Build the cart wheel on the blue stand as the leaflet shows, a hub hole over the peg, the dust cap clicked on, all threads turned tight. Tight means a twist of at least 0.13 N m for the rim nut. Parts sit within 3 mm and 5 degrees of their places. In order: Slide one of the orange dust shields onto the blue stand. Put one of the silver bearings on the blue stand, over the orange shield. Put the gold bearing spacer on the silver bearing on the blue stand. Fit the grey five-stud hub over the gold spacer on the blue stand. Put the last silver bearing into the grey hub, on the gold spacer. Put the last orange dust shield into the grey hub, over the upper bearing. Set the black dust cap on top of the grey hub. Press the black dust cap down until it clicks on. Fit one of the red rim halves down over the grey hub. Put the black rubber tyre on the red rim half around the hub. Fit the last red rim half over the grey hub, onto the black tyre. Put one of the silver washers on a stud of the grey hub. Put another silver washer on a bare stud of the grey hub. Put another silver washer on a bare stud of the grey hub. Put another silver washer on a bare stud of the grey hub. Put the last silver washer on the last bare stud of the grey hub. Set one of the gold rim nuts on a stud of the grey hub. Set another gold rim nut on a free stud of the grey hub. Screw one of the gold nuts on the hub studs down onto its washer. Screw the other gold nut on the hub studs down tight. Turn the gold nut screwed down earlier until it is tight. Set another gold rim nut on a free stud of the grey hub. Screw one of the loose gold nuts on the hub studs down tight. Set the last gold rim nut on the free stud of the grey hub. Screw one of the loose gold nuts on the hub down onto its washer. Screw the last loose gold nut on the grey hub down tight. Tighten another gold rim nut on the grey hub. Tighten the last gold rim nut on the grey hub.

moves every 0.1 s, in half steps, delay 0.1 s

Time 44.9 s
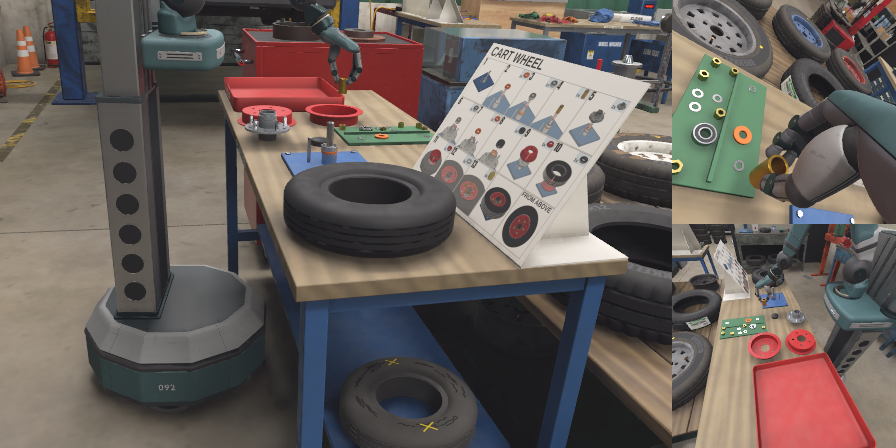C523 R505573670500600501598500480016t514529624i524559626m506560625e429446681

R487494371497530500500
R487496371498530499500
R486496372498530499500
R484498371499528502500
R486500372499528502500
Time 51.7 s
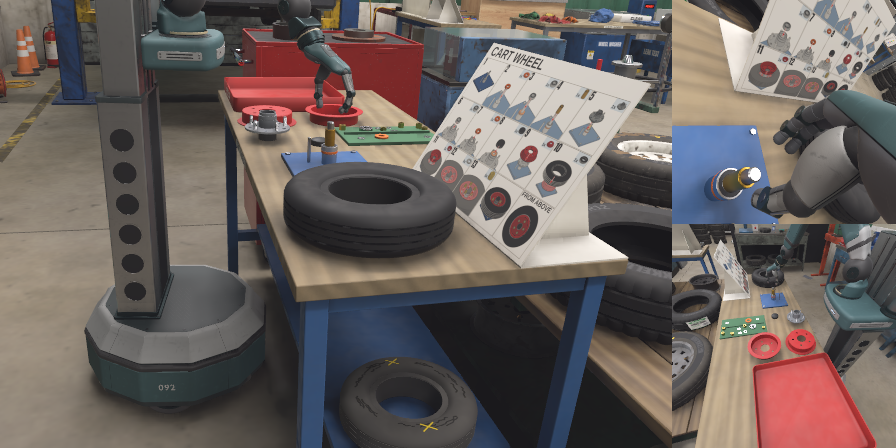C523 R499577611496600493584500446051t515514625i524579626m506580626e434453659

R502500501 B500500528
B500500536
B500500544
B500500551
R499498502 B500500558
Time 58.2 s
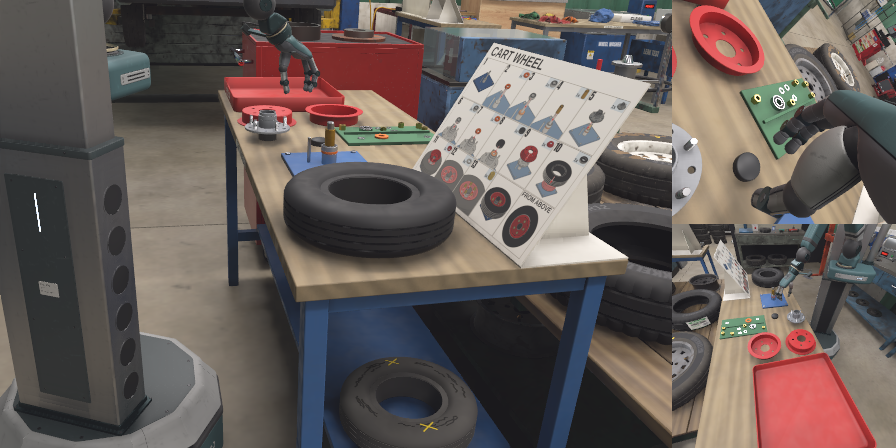C523 R473578660505600494579500562051t515514625i524579626m506580626e407453615

R433530541502486501500
R429532543502484501500
R434530539500484500500
R449524531499488502500
R464516522500492503500
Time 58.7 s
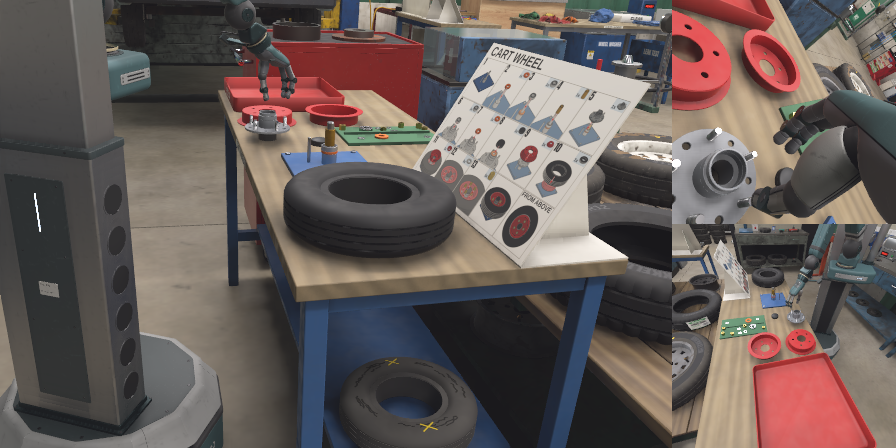C523 R458585669506600495570500572051t515514625i524579626m506580626e406455622

R481506513
R492502506500498500500
R499500502
hold
R500502500
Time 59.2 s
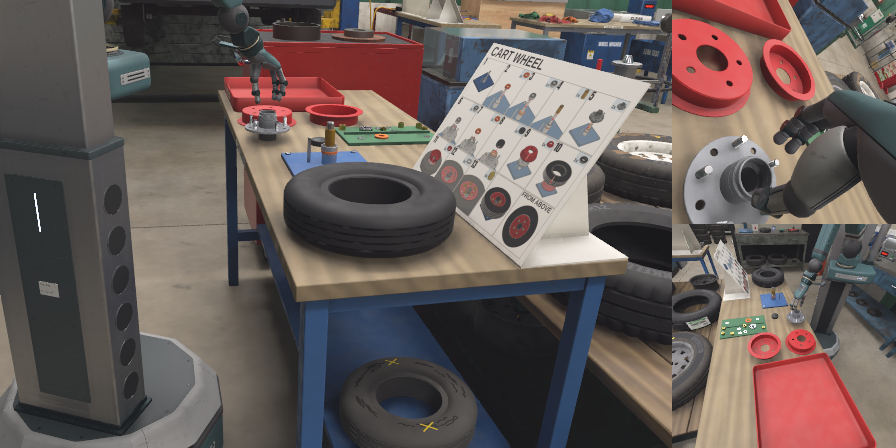C523 R455587671505600495568500573051t515514625i524579626m506580626e405455623

R500518497
R501536496500498497500
R501544496
R500544497498498499500
R500540497
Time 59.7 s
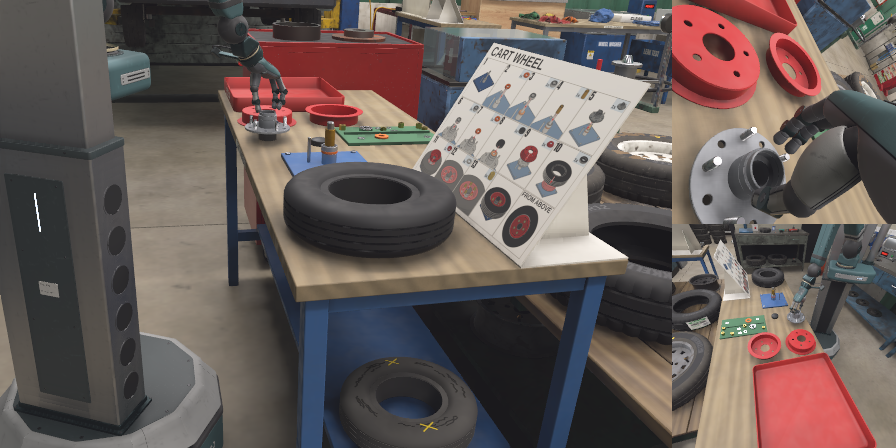C523 R455595670506600494567500574051t515514625i524579626m506580626e410460627

R501536498
R500532500
R500528500
R498518499
R500506500
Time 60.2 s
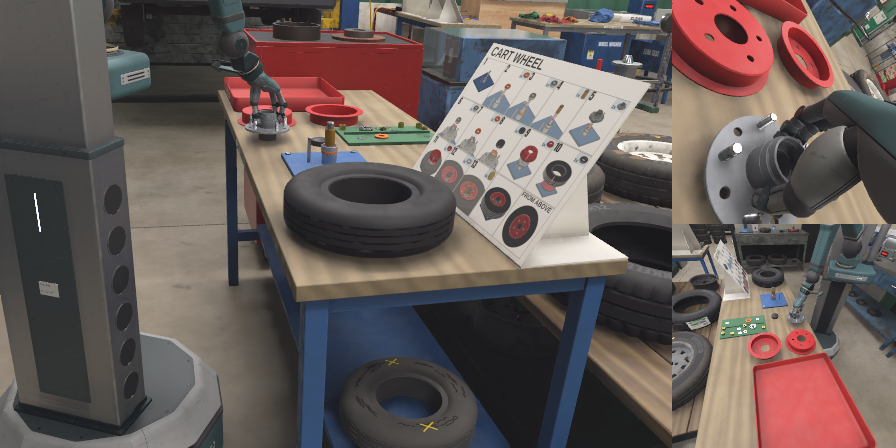C523 R455602670506600494567500574051t515514625i524579626m506580626e414465631

hold
hold
Rt500507500i500494500m500495500
hold
Ri500494500m500495500
Rt500506499i499496499m500497499
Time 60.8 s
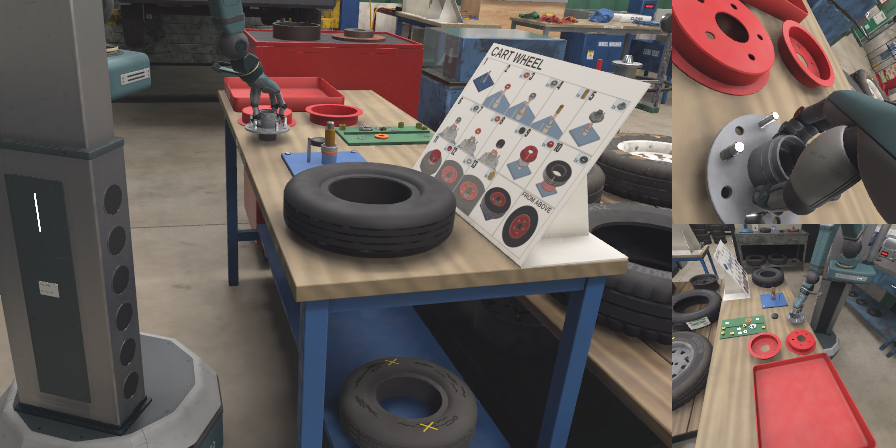C523 R455602670506600494567500574043t515518625i524576626m506576625e414466631

Rt501519496i498490498m500492497
Rt502531492i498485497m500486496
Rt503534490i498482496m500485495
Rt503534490m500484496
Ri498482496
hold
Rm500485495
R500488500
R501466498
R510440488501504498500
R524418468501510498500
R537410448500514500500
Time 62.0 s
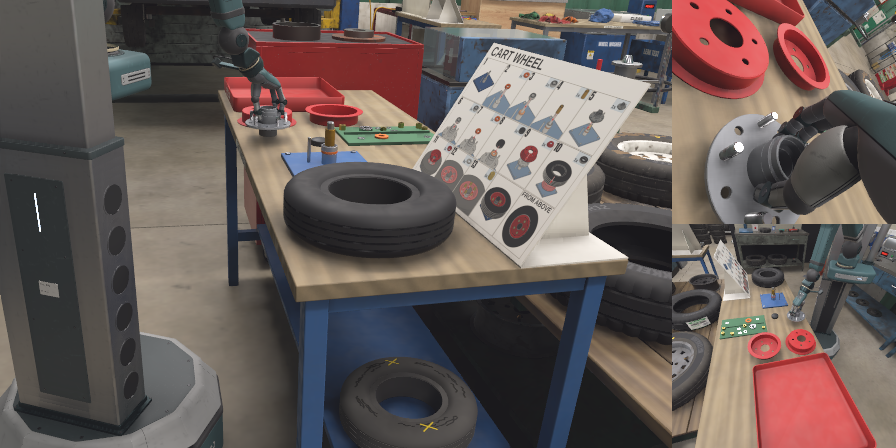C523 R455597669506600494568500574042t516519625i524576626m507576625e412462628

R547416435500518500500
R554428428500522500500
R558438423500524500500
R561446418500524500500
R561450416500524500500
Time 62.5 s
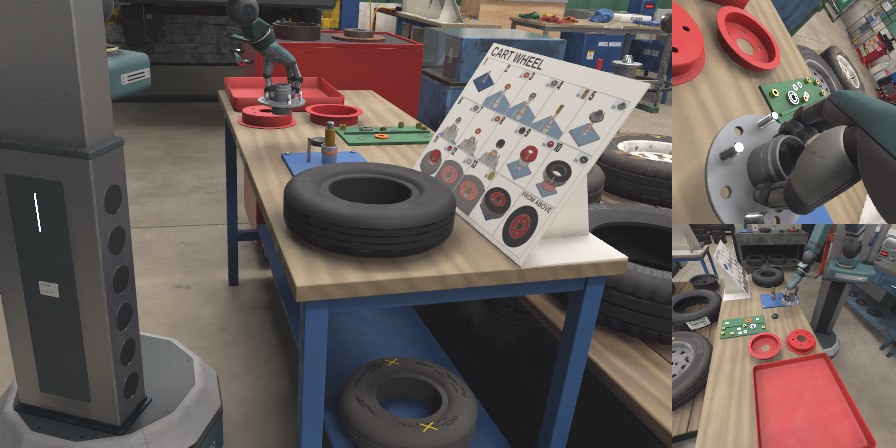C523 R468578652505600493580500559042t516519625i524576626m507576625e404450610

R562456414500524500500
R565462411498524499500
R565470408498524499500
R565474408500524500500
R565482408500524500500
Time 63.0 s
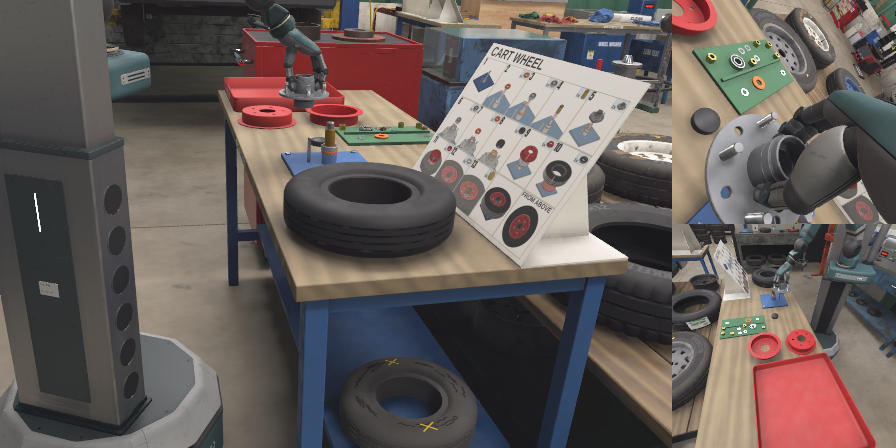C523 R482570633503600492590500543042t516519625i524576626m507576625e404448603

R563492410500522500500
R557500420498518499500
R542504439498514499500
R524504461
R510498482500504497500
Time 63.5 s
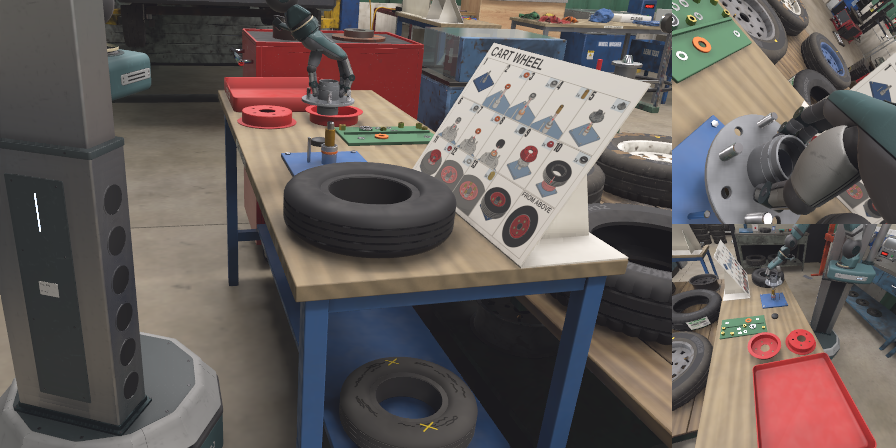C523 R497570612501600492597501525042t516519625i524576626m507576625e412451596

R502494494
R498492499500500500500
hold
hold
hold
